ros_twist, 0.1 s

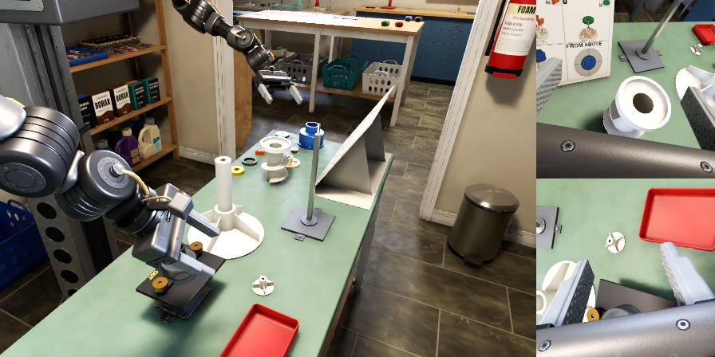R 499 -459 953, 57 35 -75, 11 -93 -35, 63. L 549 246 985, 53 -74 -41, -76 -63 17, 110. Base. Camera 649 -891 1356, -11 86 -51, 99 14 2

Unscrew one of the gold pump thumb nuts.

right_twist: {linear: {x: -0.058, y: -0.003, z: -0.026}, angular: {x: -0.05, y: 0.45, z: -0.58}}
right_gripper: {position: 0.058}
left_twist: {linear: {x: 0.000, y: 0.000, z: 0.000}, angular: {x: 0.00, y: 0.00, z: 0.00}}
left_gripper: {position: 0.110}
cmd_vel: {linear: {x: 0.000, y: 0.000}, angular: {z: 0.00}}
